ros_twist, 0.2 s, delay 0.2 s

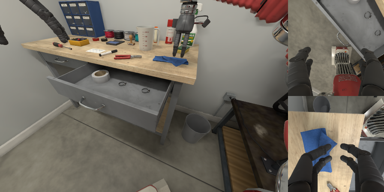R 601 -376 970, 0 0 -100, -75 66 0, 22, tips 18 -19 146, 18 19 146, -18 19 146, -18 -19 146. L 582 145 1072, 0 0 -100, 0 -100 0, 126, tips 18 74 147, 18 -74 147, -18 -74 147, -18 74 147. Camera 186 -30 1131, 70 -27 -66, -36 -93 0

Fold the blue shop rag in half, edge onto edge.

right_twist: {linear: {x: 0.000, y: 0.015, z: -0.032}, angular: {x: 0.04, y: -0.01, z: 1.18}}
right_gripper: {position: 0.022}
right_thumb: {thumb_x: 0.000, thumb_y: 0.000, thumb_z: 0.000}
right_index: {index_x: 0.000, index_y: 0.000, index_z: 0.000}
right_middle: {middle_x: 0.000, middle_y: 0.000, middle_z: 0.000}
right_ring: {ring_x: 0.000, ring_y: 0.000, ring_z: 0.000}
left_twist: {linear: {x: 0.000, y: 0.000, z: 0.000}, angular: {x: 0.00, y: 0.00, z: 0.00}}
left_gripper: {position: 0.126}
left_thumb: {thumb_x: 0.000, thumb_y: 0.000, thumb_z: 0.000}
left_index: {index_x: 0.000, index_y: 0.000, index_z: 0.000}
left_middle: {middle_x: 0.000, middle_y: 0.000, middle_z: 0.000}
left_ring: {ring_x: 0.000, ring_y: 0.000, ring_z: 0.000}
